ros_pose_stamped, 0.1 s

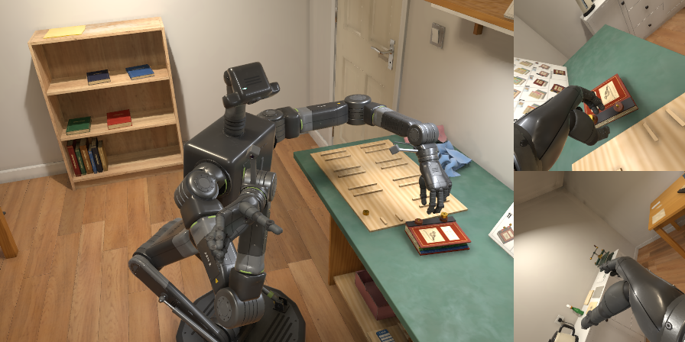R 381 -480 391, 78 -62 4, -62 -78 0, 96, tips 15 -12 123, 21 106 124, 4 106 125, -13 107 122, -28 104 102. L 604 215 80, 0 0 -100, -65 76 0, 32, tips 15 -23 124, 24 -70 125, 6 -71 125, -10 -40 66, -22 -39 59. Base. Camera 758 -1066 955, -44 74 -51, 88 48 -6
right_pose: {position: {x: 0.3809, y: -0.4800, z: 0.3907}, orientation: {x: 0.654, y: -0.229, z: 0.680, w: 0.239}}
right_gripper: {position: 0.0960}
right_thumb: {thumb_x: 0.0149, thumb_y: -0.0120, thumb_z: 0.1231}
right_index: {index_x: 0.0211, index_y: 0.1057, index_z: 0.1242}
right_middle: {middle_x: 0.0039, middle_y: 0.1062, middle_z: 0.1253}
right_ring: {ring_x: -0.0126, ring_y: 0.1067, ring_z: 0.1216}
right_little: {little_x: -0.0281, little_y: 0.1044, little_z: 0.1022}
left_pose: {position: {x: 0.6036, y: 0.2151, z: 0.0802}, orientation: {x: -0.348, y: 0.937, z: 0.001, w: 0.003}}
left_gripper: {position: 0.0320}
left_thumb: {thumb_x: 0.0147, thumb_y: -0.0235, thumb_z: 0.1244}
left_index: {index_x: 0.0239, index_y: -0.0704, index_z: 0.1252}
left_middle: {middle_x: 0.0062, middle_y: -0.0705, middle_z: 0.1255}
left_ring: {ring_x: -0.0101, ring_y: -0.0399, ring_z: 0.0661}
left_little: {little_x: -0.0215, little_y: -0.0389, little_z: 0.0595}
base: {forward: 0.0000, left: 0.0000, turn_left: 0.000}

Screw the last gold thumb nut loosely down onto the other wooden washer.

right_pose: {position: {x: 0.3808, y: -0.4801, z: 0.3907}, orientation: {x: 0.654, y: -0.229, z: 0.680, w: 0.239}}
left_pose: {position: {x: 0.5873, y: 0.2126, z: 0.0802}, orientation: {x: -0.433, y: 0.902, z: 0.001, w: 0.002}}
left_gripper: {position: 0.0323}
left_thumb: {thumb_x: 0.0149, thumb_y: -0.0238, thumb_z: 0.1241}
left_index: {index_x: 0.0239, index_y: -0.0707, index_z: 0.1251}
left_middle: {middle_x: 0.0062, middle_y: -0.0707, middle_z: 0.1256}
left_ring: {ring_x: -0.0102, ring_y: -0.0399, ring_z: 0.0661}
left_little: {little_x: -0.0213, little_y: -0.0388, little_z: 0.0595}
